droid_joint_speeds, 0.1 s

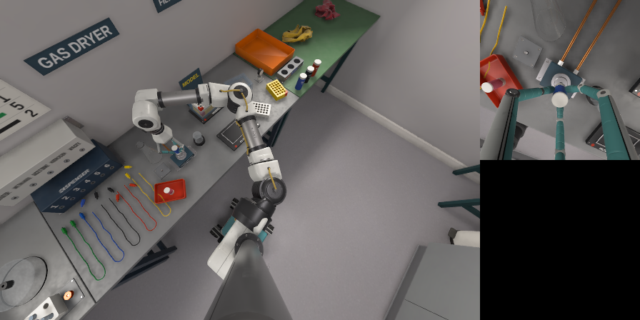R joints 111 40 -96 89 -77 96 -33, 546 -139 120, -1 0 -100, -13 -99 0, 24, tips 0 -19 199, 16 9 199, -16 9 199. Torso joints 314. Camera 67 -52 891, 21 -29 -93, -81 -59 0

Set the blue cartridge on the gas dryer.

[0.00, 0.00, 0.00, 0.00, 0.00, 0.00, 0.00, 0.95, 0.000, 0.000, 0.000, 0.000, 0.000, 0.000, 0.000, 0.000, 0.000, 0.000]
